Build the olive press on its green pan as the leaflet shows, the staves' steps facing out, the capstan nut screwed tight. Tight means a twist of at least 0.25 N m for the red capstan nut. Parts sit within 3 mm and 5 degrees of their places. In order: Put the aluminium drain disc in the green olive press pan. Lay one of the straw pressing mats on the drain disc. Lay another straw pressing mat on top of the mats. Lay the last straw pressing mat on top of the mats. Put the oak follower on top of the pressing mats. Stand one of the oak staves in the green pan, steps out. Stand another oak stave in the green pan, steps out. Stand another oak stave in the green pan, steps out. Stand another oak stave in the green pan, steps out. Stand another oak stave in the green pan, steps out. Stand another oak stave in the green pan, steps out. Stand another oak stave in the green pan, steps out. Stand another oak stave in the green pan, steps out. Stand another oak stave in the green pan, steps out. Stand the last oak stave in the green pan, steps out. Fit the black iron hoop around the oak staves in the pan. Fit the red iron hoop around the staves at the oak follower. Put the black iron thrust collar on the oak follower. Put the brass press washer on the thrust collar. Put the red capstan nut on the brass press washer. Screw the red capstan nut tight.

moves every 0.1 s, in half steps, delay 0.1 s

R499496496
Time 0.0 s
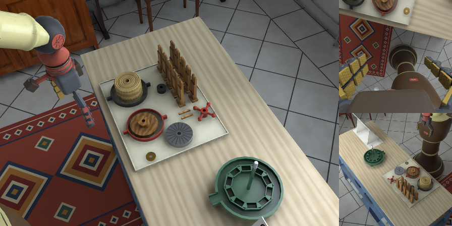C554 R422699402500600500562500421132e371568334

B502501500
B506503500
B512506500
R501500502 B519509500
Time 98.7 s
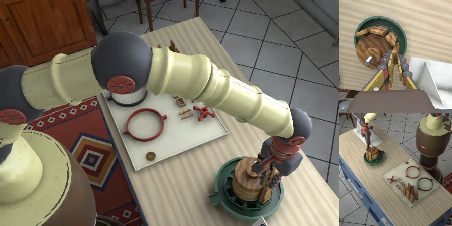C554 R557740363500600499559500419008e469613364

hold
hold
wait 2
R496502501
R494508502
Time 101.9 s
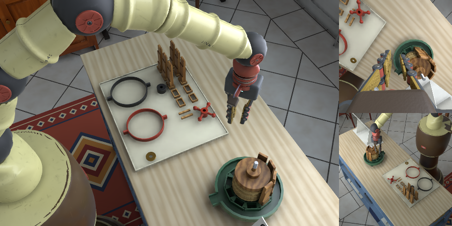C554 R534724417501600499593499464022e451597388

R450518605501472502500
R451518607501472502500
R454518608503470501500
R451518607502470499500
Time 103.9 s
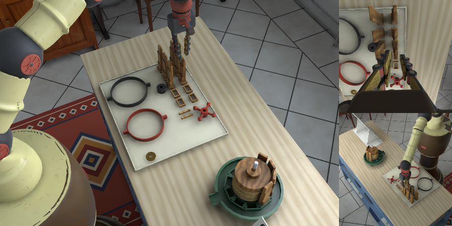C554 R498745503500600500592500540022e439621437

hold
R498510501
R498520501
R497532499
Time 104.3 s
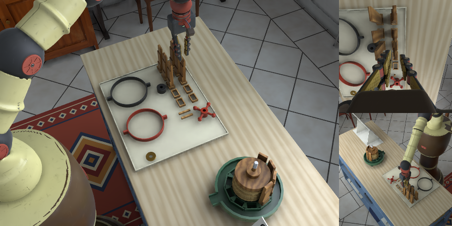C554 R498747504500600500592500540022e440622438

R498534501499502498478
R498532501
R498520501
R497508499
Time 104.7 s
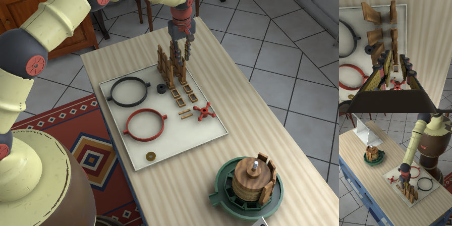C554 R498754504501600500592500539012e441626439

hold
hold
hold
hold
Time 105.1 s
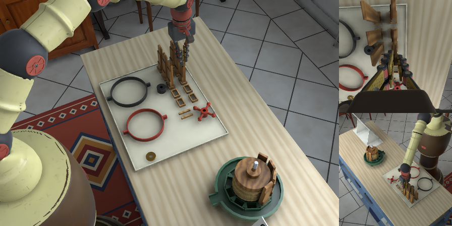C554 R498754504501600500592500539008e441626439

hold
R497482499
R499466496500502500500
R511454473500508500500
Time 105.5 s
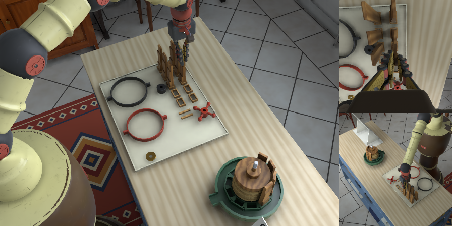C554 R498751503501600500592499539008e440624438

R523456444500520500500
R538462410500540500500
R548470389498558501500
R553478378498566501500
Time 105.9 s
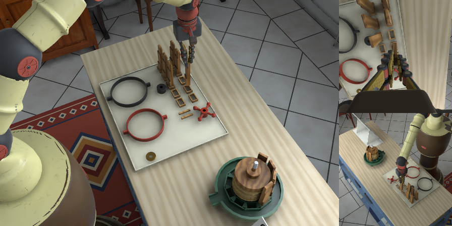C554 R506744487501600500599499513008e443614428

R554484375498568501500
R554488375497568499500
R554488375497568499500
R554488375499568498500
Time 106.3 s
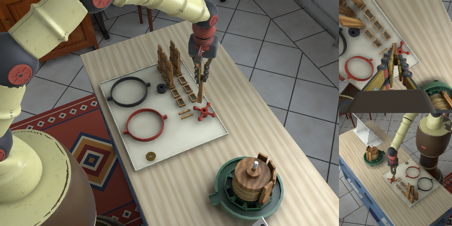C554 R517741461500600500594500465008e448608414

R554488375499568498500
R554486375497568499500
R554488375498568501500
R555488377497568499500
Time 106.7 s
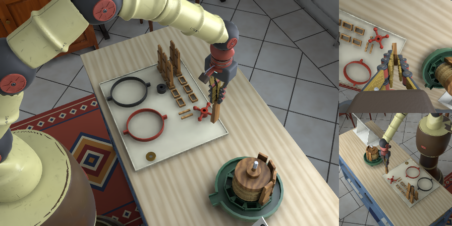C554 R531739431499600500561500421008e454605400

R554488375499566498500
R553486378499566498500
R551488382499564498500
R544492396497556499500
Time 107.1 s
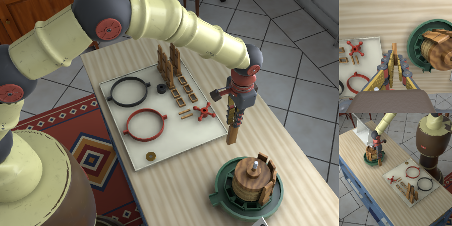C554 R541737409500600500524500403008e459605387

R537496415497544499500
R527502436497528499500
R518508455499516498500
R510514472
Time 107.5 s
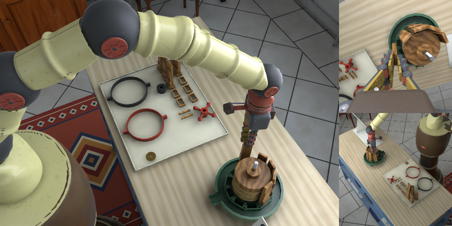C554 R548738394499600499501499400008e463607380

R503516486
R499512496
R497504499500500500500
hold
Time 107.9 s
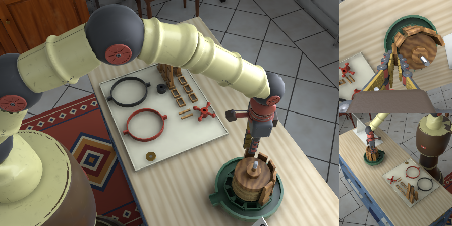C554 R549741392500600499500499400008e464609379

Re517506496
hold
hold
R499502498
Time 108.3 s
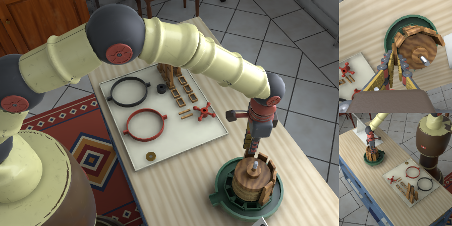C554 R549741392499600500500500400008e465609379

R498508497
R498514497498500501500
R497518499498500501514
R497520502
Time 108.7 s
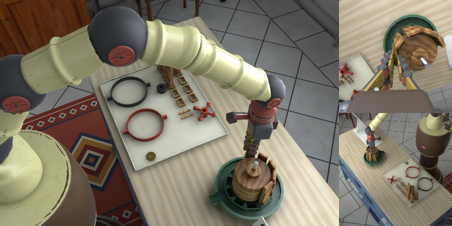C554 R549745392499600499500499400008e466611379

R496518501
R496510501
hold
hold
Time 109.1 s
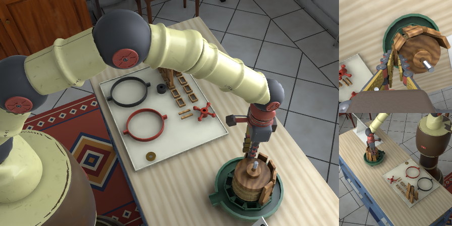C554 R549747392499600499500499400020e467613379

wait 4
R497496499
hold
R497496499
R496496501
hold
hold
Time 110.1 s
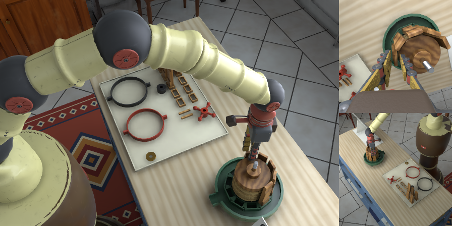C554 R549747392499600499500499400022e467612379

R498480501
R496462505
R484452523501504497500
R466458547500510500500
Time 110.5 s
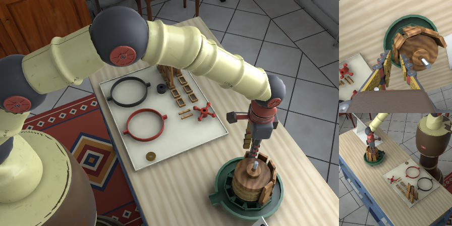C554 R548741393499600499499499400022e464608380

R451470574500520500500
R443482591500528500500
R438492599500532500500
R440496600500532500500
